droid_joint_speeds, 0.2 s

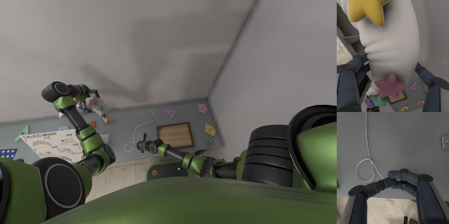R joints -54 -5 78 44 -23 115, 330 166 40, 24 25 -94, -10 -96 -28, 0, tips 0 -2 127, 12 0 129, -12 0 129. L joints 27 17 108 32 -94 134, 561 400 344, 8 4 -100, 87 -48 5, 84, tips 0 51 145, 12 -52 146, -12 -50 147. Torso joints 761. Base. Head -8 62. Camera 97 -7 987, 46 -7 -88, -14 -99 0

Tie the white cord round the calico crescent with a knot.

[0.00, 0.00, 0.00, 0.00, 0.00, 0.00, 1.00, 0.000, 0.000, 0.000, 0.000, 0.000, 0.000, 0.000, 0.000, 0.000, -0.47, -0.19, 0.14, -0.21, 0.20, 0.29, 0.45, 0.000, 0.000, 0.000, 0.000, 0.000, 0.000, 0.000, 0.000, 0.000, 0.000, 0.000, 0.000, 0.00, 0.00, 0.00]
